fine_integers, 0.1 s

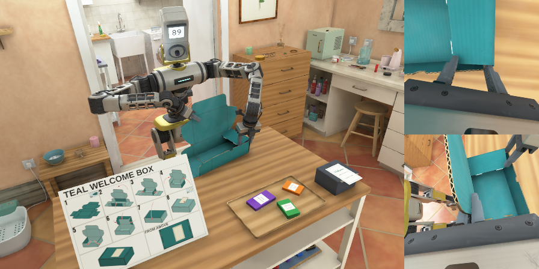R 348 -67 205, -2 71 -70, 100 5 3, 3. L 487 117 77, -28 3 -96, 21 98 -3, 51. Base. Camera 1406 -639 800, -76 43 -49, 52 85 -6
34787,-6665,20484,-17041,-18042,-7428,291,48701,11676,7665,-2998,-28348,-43,5142,0,0,0

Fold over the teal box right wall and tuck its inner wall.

35675,-6925,19985,-17758,-17782,-8126,45,49200,11086,7563,-3272,-28262,-116,5118,5,0,1
